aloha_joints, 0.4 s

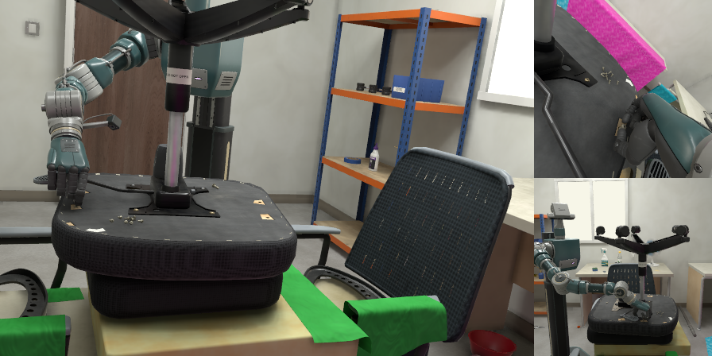R joints 63 1 -64 47 62 -47 -13, 695 140 820, 6 6 -100, 64 76 9, 4, tips 18 33 106, 18 60 108, 6 44 73, -10 41 66, -21 40 60. Torso joints 672. Camera 1526 888 1144, -91 -37 -21, -40 91 11
[1.105, 0.020, -1.121, 0.819, 1.079, -0.819, -0.226, 0.04, 0.018, 0.033, 0.106, 0.018, 0.060, 0.108, 0.006, 0.044, 0.073, -0.010, 0.041, 0.066, -0.021, 0.040, 0.060, 0.672]

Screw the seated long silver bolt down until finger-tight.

[1.105, 0.019, -1.121, 0.819, 1.078, -0.818, -0.226, 0.00, 0.007, 0.035, 0.106, 0.028, 0.057, 0.108, 0.006, 0.044, 0.073, -0.010, 0.041, 0.066, -0.021, 0.040, 0.060, 0.672]
